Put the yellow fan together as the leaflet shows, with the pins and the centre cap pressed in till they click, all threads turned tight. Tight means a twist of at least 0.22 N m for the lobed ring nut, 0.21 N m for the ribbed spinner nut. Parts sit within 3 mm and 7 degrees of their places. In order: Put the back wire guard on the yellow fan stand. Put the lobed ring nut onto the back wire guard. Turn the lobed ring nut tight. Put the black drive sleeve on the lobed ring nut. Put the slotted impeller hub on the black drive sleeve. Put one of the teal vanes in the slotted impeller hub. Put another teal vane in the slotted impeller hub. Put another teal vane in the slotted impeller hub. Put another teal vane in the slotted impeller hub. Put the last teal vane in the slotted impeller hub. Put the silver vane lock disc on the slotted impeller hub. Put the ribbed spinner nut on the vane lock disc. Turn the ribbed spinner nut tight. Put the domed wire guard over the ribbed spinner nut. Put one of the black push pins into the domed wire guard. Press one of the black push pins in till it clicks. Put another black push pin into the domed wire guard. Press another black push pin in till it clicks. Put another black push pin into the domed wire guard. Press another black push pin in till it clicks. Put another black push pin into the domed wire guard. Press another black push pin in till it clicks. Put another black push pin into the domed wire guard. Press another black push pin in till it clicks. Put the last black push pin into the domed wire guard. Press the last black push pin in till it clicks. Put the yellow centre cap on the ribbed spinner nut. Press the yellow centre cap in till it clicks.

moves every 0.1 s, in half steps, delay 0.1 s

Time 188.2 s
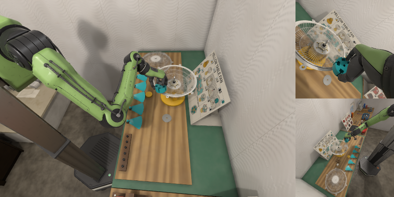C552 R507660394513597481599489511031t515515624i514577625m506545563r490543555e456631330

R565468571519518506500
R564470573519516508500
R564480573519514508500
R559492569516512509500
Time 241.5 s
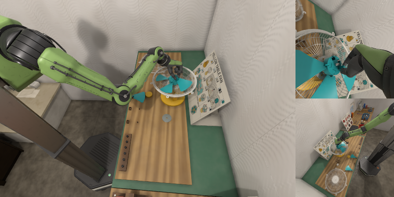C552 R533668419524592469581498558001t516536624i516558625m507545563r490544556e460633360

hold
hold
hold
R500504500
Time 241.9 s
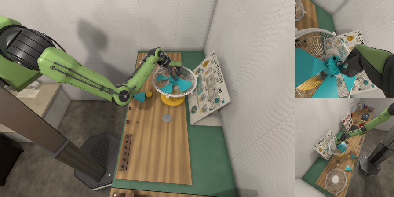C552 R533669419524592469581498559001t516536624i516558625m507545563r490544556e460633360

R500508500
R498510499500500500500
R498508499
hold
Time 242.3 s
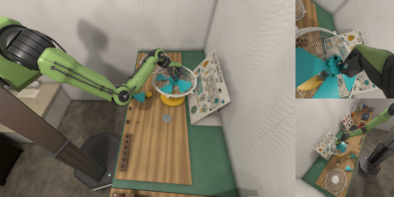C552 R533671419524592470581498559001t516536624i516558625m507545563r490544556e459634360

hold
R499500502
hold
R500500500500500500500t503520492i504480491
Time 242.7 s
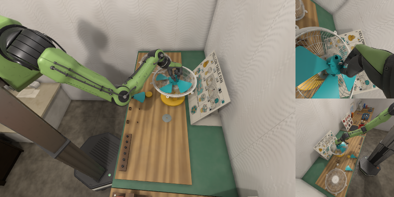C552 R533671419524592470581498559001t516536624i516558625m507545563r490544556e459634359

Rt501507498i501493498
Rt500499500i499501500
R499500502t499498500i498502500
Rt500497500i499503500
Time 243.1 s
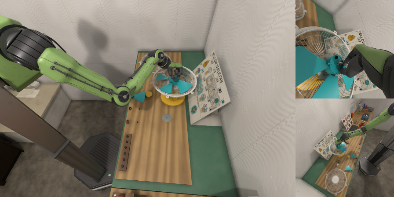C552 R533671419524592470581498559003t516535624i517560626m507545563r490544556e459634359

Rt500496500i499503500
Rt500492500i499507500m500498503r500498504
Rt499494500i499505500m500499503r500497506
Rm499499507r500498507
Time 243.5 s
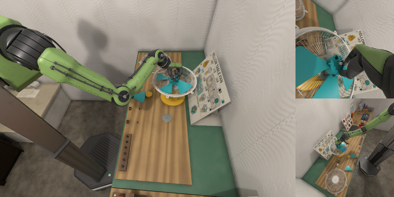C552 R533671419524592470581498559011t516528624i515565626m507544565r490542557e459634360

Ri500501500r500499506
R500496500r500499505
R500486500m500500502
R498474499501504498500m500500502
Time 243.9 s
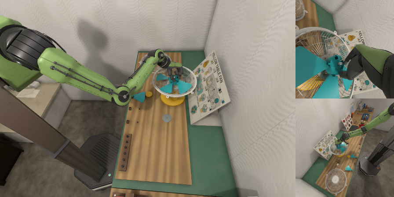C552 R533671419524592470581498559015t515526624i515568626m506543570r490540564e459634360

R496478499506512502500m500500502
R494488498509522508500m500500502
R493496496509526511500m500500502
R493498496509528511500m500500502
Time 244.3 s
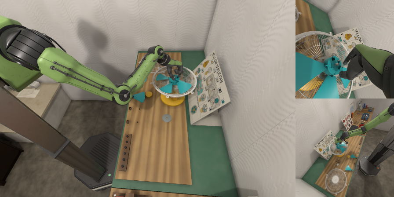C552 R532667419519594471586498552015t515526624i515568626m506543572r490540566e460633360

R493498499511530512500
R493496499509532511500
R493496496509530511500
R493498496509530508500
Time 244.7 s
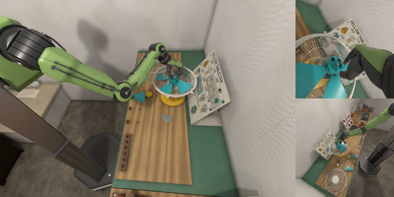C552 R530666418504597476596503529015t515526624i515568626m506543574r490540566e461632363

R494502498508524506500
R497506497506518505500
R498512499502512504500
R500518497
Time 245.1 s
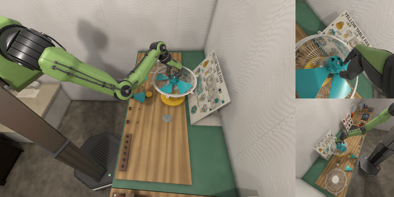C552 R529667418496598481599507513015t515526624i515568626m506543574r490540566e462631365

R500518497
R497516495499500502500
R491508495497500503500
R484506494496502505500
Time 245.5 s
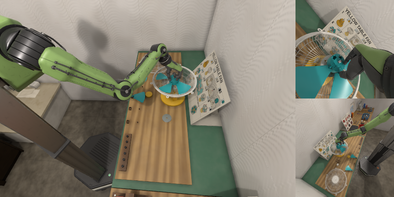C552 R529670417494598481599508512015t515526624i515568626m506543574r490540566e461631365

R480506496495500506500
R479506497495500506500
R477504502498500506500
R478504507499500504500i500501500
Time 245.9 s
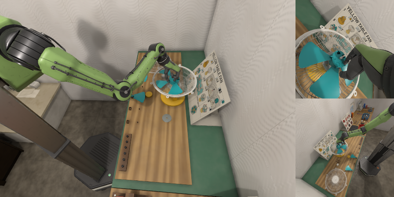C552 R524670416491597479599511511014t515526624i515567625m506543574r490540566e460632365

R480504512499498504500
R483502514499498504500
R488490511500498503500
R494476508500500500500
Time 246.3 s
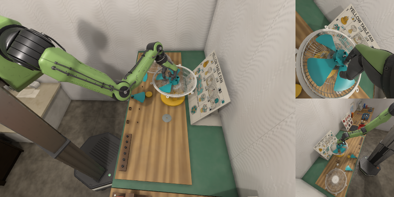C552 R521670418489597479598514512015t515526624i515568625m506543574r490540566e459633366

R497466503
R499466502500500497500
R500478500
hold
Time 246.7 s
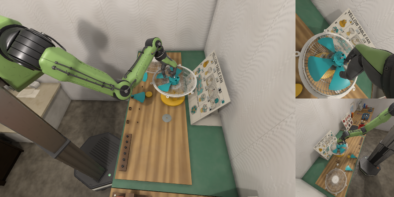C552 R520664419490597479598512512015t515526624i515568625m506543574r490540566e460632367

hold
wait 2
B500500501
B500500510
B500500525
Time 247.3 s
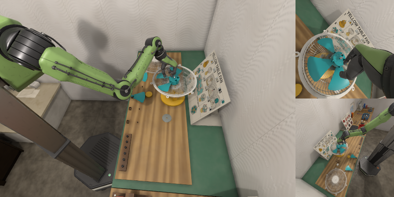C552 R520663419490597479598512512015t515526624i515568625m506543574r490540566e460632367

R497500503 B500500535
R497500506500500500500 B500500531
hold
R501498496
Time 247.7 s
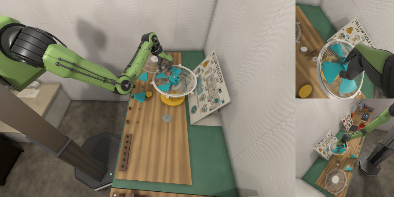C552 R516663431492597478597513519015t515526624i515568625m506543574r490540566e459632375

hold
R501500496
hold
hold
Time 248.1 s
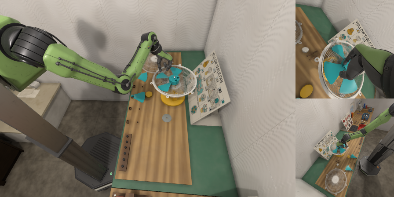C552 R515663432492597478597512520015t515526624i515568625m506543574r490540566e459632375

hold
hold
R499500499
R493502501501494499500
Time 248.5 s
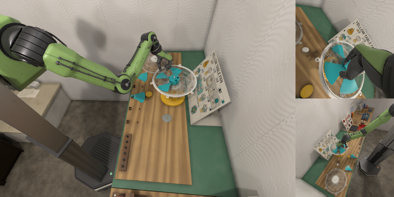C552 R515663432492597478597512520015t515526624i515568625m506543574r490540566e459632375

R484502507500488497500
R474502511501480496500
R466504511501472493500
R460506511501468490500
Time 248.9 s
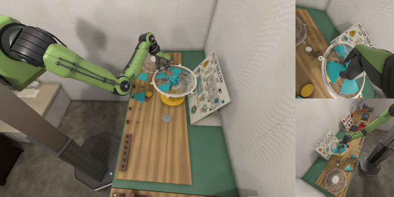C552 R512664434496597478595510529015t515526624i515568625m506543574r490540566e458634374

R458506511503468492500
R456508513503468492500
R453508513501466490500
R452510511501466490500
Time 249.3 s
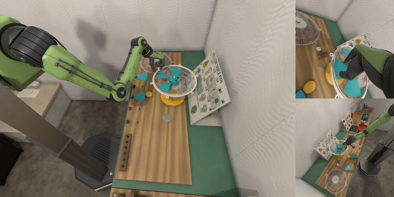C552 R505665435506598480588504548015t515526624i515568625m506543574r490540566e452639368

R449514508501466490500
R449518505500466492500
R448522504500466492500
R446532500499468493500
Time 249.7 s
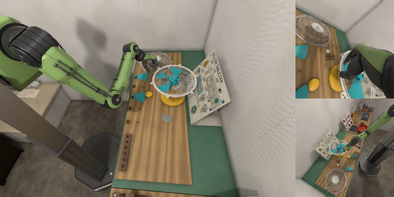C552 R495667437518597484573498569015t515526624i515568625m506543574r490540566e446643361

R443542494497468494500
R442552490496466493500
R438560486494466494500
R435568480493466496500
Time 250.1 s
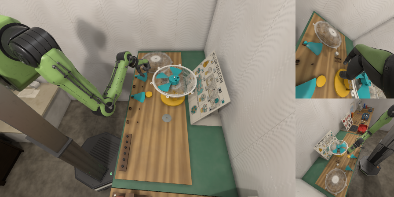C552 R483676436528595489551495586015t515526624i515568625m506543574r490540566e436647352

R434574476493468496500
R434578473492468497500
R432578471492470497500
R434576470492472497500
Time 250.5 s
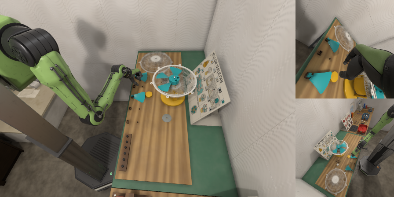C552 R470691431534594491528499596015t515526624i515568625m506543574r490540566e424650343

R439566473492476497500
R453550479496484499500
R470532487499490499500
R484516493
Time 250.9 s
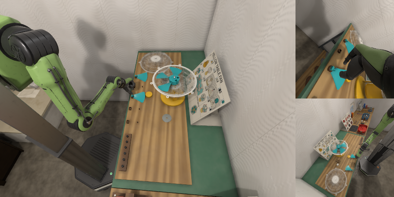C552 R459704426538592492512504599015t515526624i515568625m506543574r490540566e412651338

hold
R499500501
hold
hold
hold
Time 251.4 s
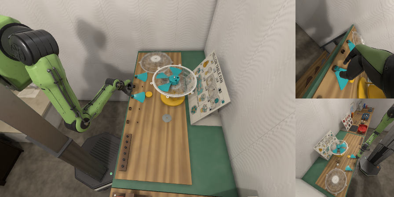C552 R456707425538592493509504599015t515526624i515568625m506543574r490540566e410651337

hold
R500500503
hold
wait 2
R500508497501502501500
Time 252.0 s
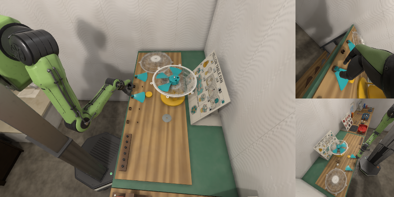C552 R456707425538592493509504599015t515526624i515568625m506543574r490540566e410651337

R500516497501504504500
R501522499501506504500
R501522501504506504500
R501522501
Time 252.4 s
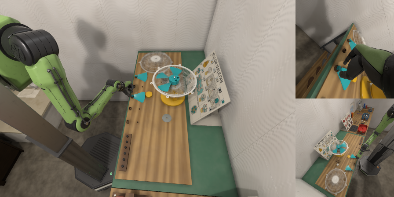C552 R456710425535593493512503599015t515526624i515568625m506543574r490540566e410651338

R500520500
R500516500
R500512500
R500508500
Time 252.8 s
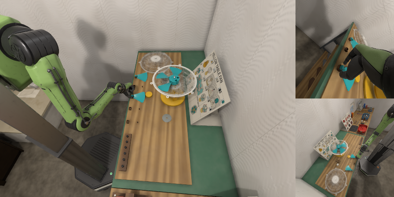C552 R456714425535594493513502599015t515526624i515568625m506543574r490540566e410651338

hold
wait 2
Rt500504500i500495500
hold
Rt500504500i500495500
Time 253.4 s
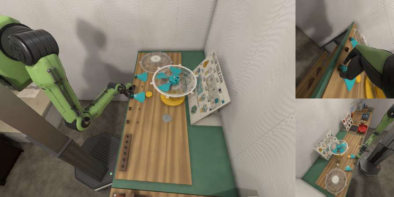C552 R456715425535594493513502599014t515527624i515567625m506543574r490540566e410651339

Rt500504500i500495500
Ri500495500
Rt500503500i501494500
Rt500503500i500499499
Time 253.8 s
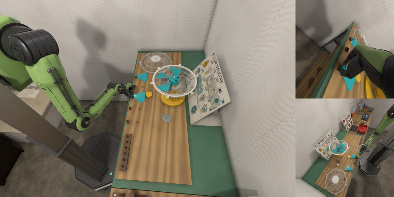C552 R456715425535594493513502599006t515532624i515561626m506543574r490540566e410651339

Rt500504500i500500499
Rt500502500
Rt501508498i502487497m500500499r500501499
Rt502517493i504477492m500500497r500500497
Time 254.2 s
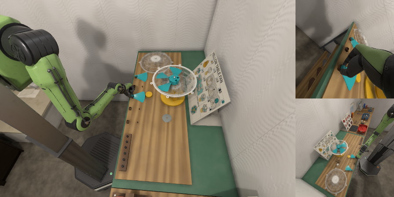C552 R456715425535594493513502599003t515534624i515561625m506543574r490540566e410651339

Rt503525489i506470487
Rt503525489m500500497r500500497
R499500499t503526489m500500497r500500497
R499494499m500500497r500500497
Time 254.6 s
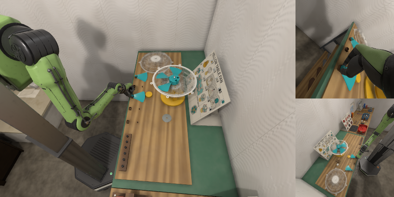C552 R456715425535593493513502599001t515535624i516558625m506543571r490540563e410651339

R499486499m500500497r500500497
R499480499m500500497r500501497
R499474499
R499472499m500500497r500501498
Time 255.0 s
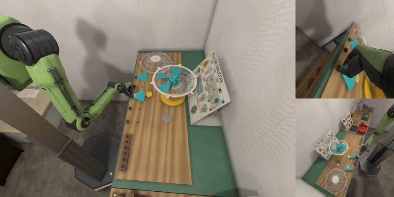C552 R456713425535594493513502599001t515535624i516558625m506544568r490540560e410651338

R500470500
R501478501m500500497r500501498
R501488501500500500500
hold
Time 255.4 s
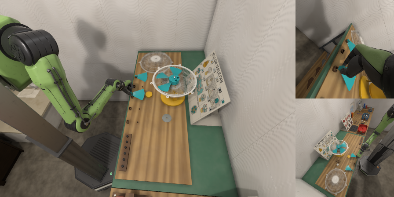C552 R456707425535593493514502599001t515535624i516558625m507544565r490542557e410651337

Rm500501499r500501499
hold
R503490500
R504472501500500497500
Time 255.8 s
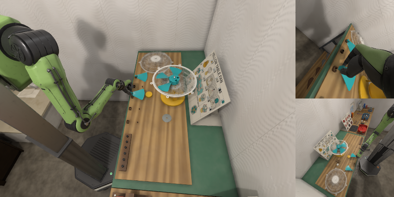C552 R456707425535593493514502599001t515535624i516558625m507545563r490543555e411651337

R507446499501500496500
R510420499503500494500
R513400499501500493500
R516392499501500490500
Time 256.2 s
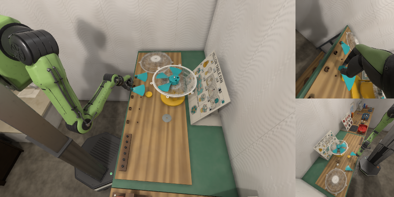C552 R458693425538592494514500599001t515535624i516558625m507545563r490543555e413650335

R523392497503502489500
R530394496501504487500
R548408497497510489500
R575430499494520489500
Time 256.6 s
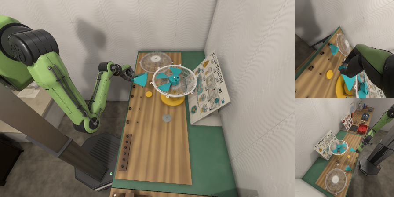C552 R463670424546589495515498599001t515535624i516558625m507545563r490543555e423648334

R593452500493528493500
R602468500493534496500
R600478499494536497500
R596482498496536499500
